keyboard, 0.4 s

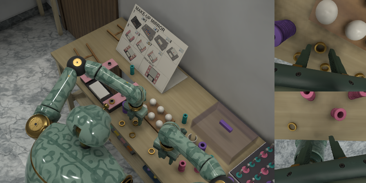R 127 1332 661, 0 100 -1, 80 -1 -60, 43. L -5 1409 905, -1 100 -1, 79 0 -61, 44. Base. Camera 1438, 0 79 61, 100 0 0

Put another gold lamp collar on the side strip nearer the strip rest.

L> a1 f12
